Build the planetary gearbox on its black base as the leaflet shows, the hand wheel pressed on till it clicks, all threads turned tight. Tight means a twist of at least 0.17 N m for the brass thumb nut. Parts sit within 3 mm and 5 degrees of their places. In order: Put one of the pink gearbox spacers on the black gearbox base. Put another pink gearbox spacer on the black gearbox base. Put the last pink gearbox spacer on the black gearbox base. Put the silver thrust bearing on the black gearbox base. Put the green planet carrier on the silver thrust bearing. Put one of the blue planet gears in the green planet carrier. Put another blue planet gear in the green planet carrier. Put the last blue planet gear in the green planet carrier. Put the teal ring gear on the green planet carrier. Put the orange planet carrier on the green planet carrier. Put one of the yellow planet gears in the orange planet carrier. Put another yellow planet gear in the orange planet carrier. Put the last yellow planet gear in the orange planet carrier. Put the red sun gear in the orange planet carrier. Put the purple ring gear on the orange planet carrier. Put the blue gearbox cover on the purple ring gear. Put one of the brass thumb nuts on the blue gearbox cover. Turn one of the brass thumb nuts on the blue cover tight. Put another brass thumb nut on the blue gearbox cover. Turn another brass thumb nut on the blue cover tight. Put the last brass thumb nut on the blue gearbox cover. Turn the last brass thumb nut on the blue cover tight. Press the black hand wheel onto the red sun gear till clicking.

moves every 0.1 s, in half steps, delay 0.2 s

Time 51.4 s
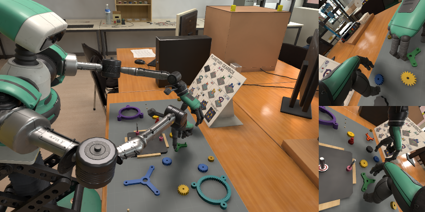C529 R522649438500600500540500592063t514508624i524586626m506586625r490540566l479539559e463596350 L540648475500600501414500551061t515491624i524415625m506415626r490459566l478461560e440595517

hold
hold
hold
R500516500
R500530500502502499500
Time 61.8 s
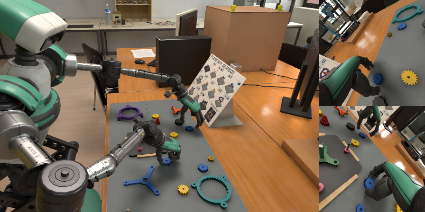C529 R510655416500600500587500550030t515520625i524565626m506565626r490540566l478539560e451595329 L540650475501600501414500551061t515491624i524415625m506415626r490459566l478461560e441596516

R498468501i499497499
R494446507i499496499r500500497l501500497
R488428514500498500500t500509499m500494498r500500497l500500498e507470501
R481418527500496500500r500500497l500500498
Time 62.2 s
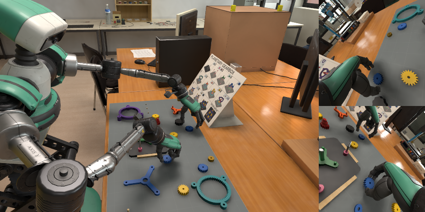C529 R510651416500600500587500550029t516522624i524566626m506565626r490540563l479539557e451594328 L540650475501600501414500551061t515491624i524415625m506415626r490459566l478461560e441596516

R471422540500494500500r500500497l500500498
R458446559500492500500
R447470575500488500500t500509498r500501498l500501498
R444490582498486501500e534500549
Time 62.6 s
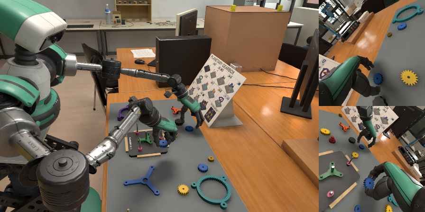C529 R505635423500600500585500552029t515522625i524566625m507565626r491540560l479539554e453588330 L540650475501600501414500551061t515491624i524415625m506415626r490459566l478461560e441596516

R446504577498486501500e531504552
R462532553500492500500r499501498l500501499e517514536
R480556526
R494556507
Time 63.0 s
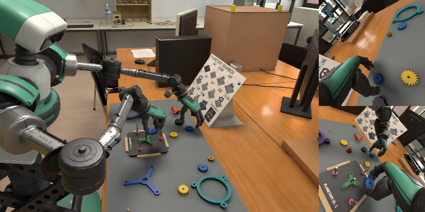C529 R494634439500600499580501560028t515522624i524566625m507565626r491541558l479540553e460588339 L540650475501600501414500551061t515491624i524415625m506415626r490459566l478461560e441596516

R500540500t500510498r500502499l500501499
R500520500
hold
hold
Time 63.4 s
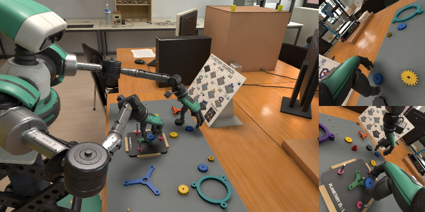C529 R493645441500600499580500560028t515522624i524566625m507565626r490542556l478542551e460593342 L540650475501600501414500551061t515491624i524415625m506415626r490459566l478461560e441596516

hold
R500502500497498497500
R501508502496496495500
R501510502496496495500
R498512501
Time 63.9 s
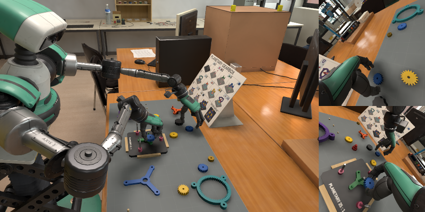C529 R493645441501600499580500561028t515522624i524566625m507565626r490543556l478542551e460593342 L540650475501600501414500551061t515491624i524415625m506415626r490459566l478461560e441596516

R500514500
R500514500
R500508500
hold
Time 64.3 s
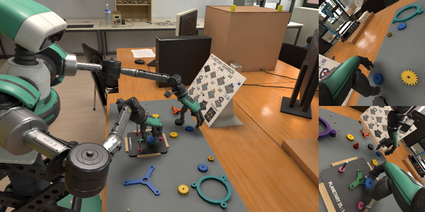C529 R493648441503600497578500562028t515522624i524566625m507565626r490543556l478542551e460594343 L540650475501600501414500551061t515491624i524415625m506415626r490459566l478461560e441596516

hold
Rt500507499i500497499m500496499
Rt500502500i500499500m500499500
Rt500499500i500501500m500501500
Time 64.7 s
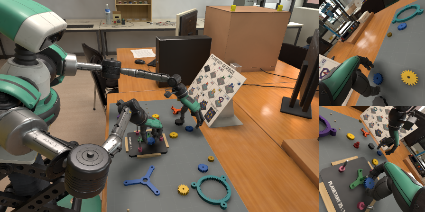C529 R493649441503600497578500562028t515522624i524566625m507565626r490543556l478542551e460595343 L540650475501600501414500551061t515491624i524415625m506415626r490459566l478461560e441596516

R500494500t500499500i500502500m500501500
R500482500t500498500i500502500m500502500
R499466498t500498500i500503500m500502500
R499442498t500495500i500507500m500507499r500499501l500499501e506470498
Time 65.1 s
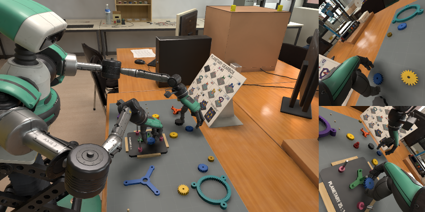C529 R493648441503600497578500562032t515520625i524568626m507566626r490543556l478542551e460595343 L540650475501600501414500551061t515491624i524415625m506415626r490459566l478461560e441596516

R505424496t500491500i500512500m500514499r500500503l500500503
R533432480500496500500t500489500i500514500m500516500r500498506l500499504
R561456459501492502500t500493500i500509500m500511500r500499503l501497504
R581480446501492502500t500498500r500497504l501498504
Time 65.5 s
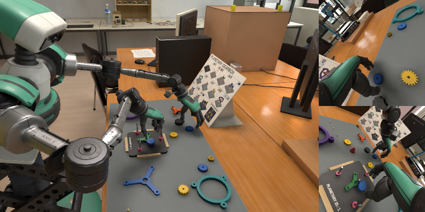C529 R494636440503600497578499562049t515513625i524578626m507577626r490543558l478541553e461590342 L540650475501600501414500551061t515491624i524415625m506415626r490459566l478461560e441596516

R586494442501490502500r500498504l501499504
R588506441501490502500
R589512443503490501500m500499500r500500502
R587520444503490501500r500501501l500500501
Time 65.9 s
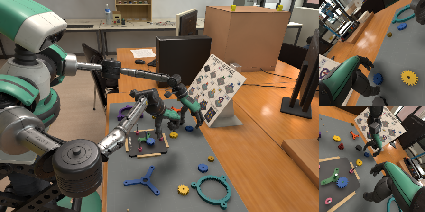C529 R511632429501600497574501567060t515509625i524584626m507585626r490539564l479539558e458587337 L540650475501600501414500551061t515491624i524415625m506415626r490459566l478461560e441596516

R585526445500490500500r500501501e502504506
R585534445500492500500e507506512
R583536445502492499500
R573542452502492499500
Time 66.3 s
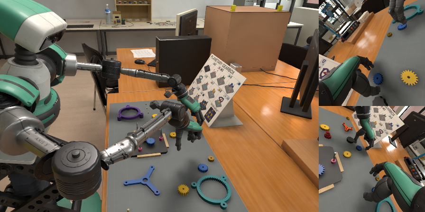C529 R529637417500600498569501573060t515509625i524584626m507584626r490540566l479539560e458588336 L540650475501600501414500551061t515491624i524415625m506415626r490459566l478461560e441596516

R561542459500492500500
R537542476
R515536489
R503520497
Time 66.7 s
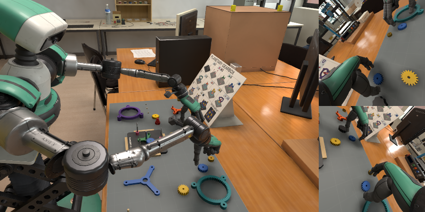C529 R544646408499600500565501576060t515509625i524584626m507584626r490540566l479539560e460592342 L540650475501600502414500551061t515491624i524415625m506415626r490459566l478461560e441596516

R499506498
hold
hold
R500512500t500504500i500496500m500495500
R501524502
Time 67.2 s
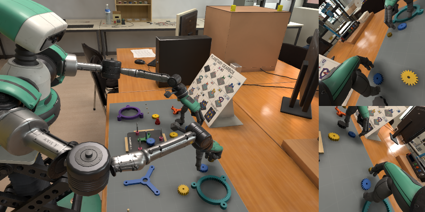C529 R545649407499600499564501576060t515509625i524584626m507584626r490540566l479539560e461594343 L540650475501600501414500551061t515491624i524415625m506415626r490459566l478461560e441596516

R499528503t500504500i500495500m500495500
R499524503t500504500i500495500m500494500
R498514501t500504500i500495500m500494500
R500504500t500504500i500494500m500494500
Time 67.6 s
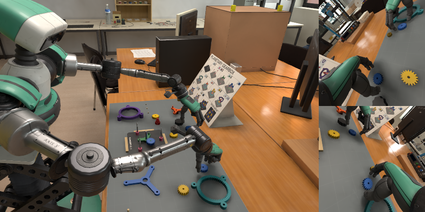C529 R545653407499600499564501576052t515513625i524580626m507579626r490540566l479539560e461596344 L540650475501600501414500551061t515491624i524415625m506415626r490459566l478461560e441596516

Rt500504500i500494500m500494500
Rt500505500i500494500m500494500
Rt500505500i500494500m500494500
Rt500505500i500494500m500494500
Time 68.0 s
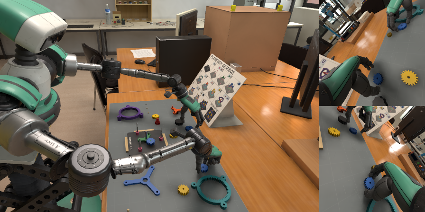C529 R545655407499600499564501576040t515517625i524573626m507572626r490540566l479539560e461597345 L540650475501600501414500551061t515491624i524415625m506415626r490459566l478461560e441596516

Rt500505500i500494500m500494500
Rt499500499i500493499m500499499
Rt500505499i499498499m499497498
R500498500t501511498i499498499m499496498r500500498l500500498
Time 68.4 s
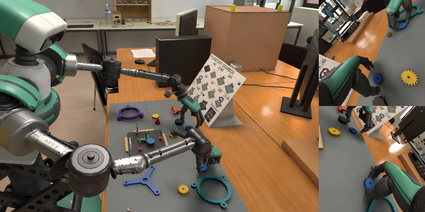C529 R545655408499600499564501576030t515521625i524566626m507566626r490540566l479539560e461597345 L540650475501600501414500551061t515491624i524415625m506415626r490459566l478461560e441596516

R498484501t501513498i499498499r500500497l501500497
R493468503500498500500t501511498i499496499m500496499r500500497
R472460516500490500500r500500497l501501497
R448462531500480500500t501509498m500495498r500500497e493482477
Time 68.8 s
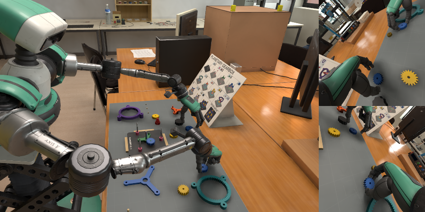C529 R545654408499600499564501576028t515522625i524566626m506565626r490540564l479539558e461596344 L540650475501600501414500551061t515491624i524415625m506415626r490459566l478461560e441596516

R427466542500472500500r500500497l500500498
R415466547500468500500t500510498i500494498m500494498r500500497l500500498
R414458549501466502500t500512498l500500498
R418450548501466502500t500513498m500494498r500501498l500501498
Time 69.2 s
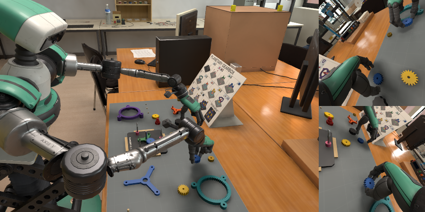C529 R535647413500600499554501584028t515522624i524566626m506565625r490540560l479540555e459593340 L540650475501600501414500551061t515491624i524415625m506415626r490459566l478461560e441596516

R418450548501468502500i499494499r500501498l500501498
R414456549501470502500e500484496
R409470552501466502500r499501499l500501499
R408482554500462500500
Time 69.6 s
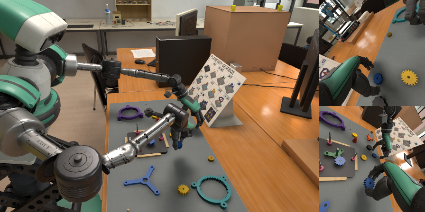C529 R518638423500600499533501594028t515522625i524565625m506565625r490541558l479541552e458591337 L540650475501600501414500551061t515491624i524415625m506415626r490459566l478461560e441596516

R408494554500462500500
R408498554501462502500t502513497r500502499
R408500554499462503500
R413504552501464502500e514504529
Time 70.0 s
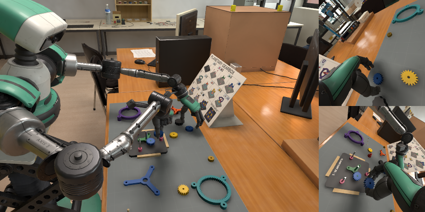C529 R499633434501600499508501600028t515522625i524565626m506565625r490542557l478542551e459590338 L540650475501600501414500551061t515491624i524415625m506415626r490459566l478461560e441596516

R438530537500476500500
R467552518500488500500
R485556506t500511498
R496542502t500509499i499495499m500495499
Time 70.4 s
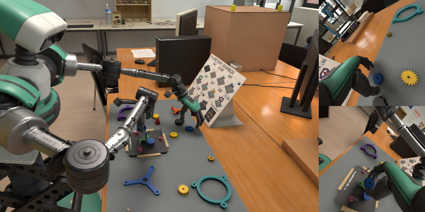C529 R482636444500600499484501599028t516522624i524565626m506565625r490543556l478542551e461592343 L540650475501600501414500551061t515491624i524415625m506415626r490459566l478461560e441596516

R500524500
Rt501510498
hold
hold
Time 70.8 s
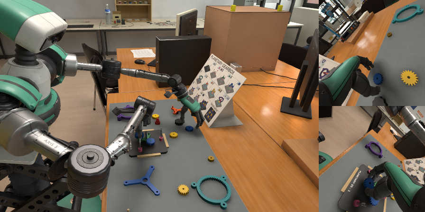C529 R480645445500600499482501598028t515522625i524565626m506565626r490543556l478542551e460596344 L540650475501600501414500551061t515491624i524415625m506415626r490459566l478461560e441596516

hold
R502502499502500499500
R502508499504500498500
R502512499
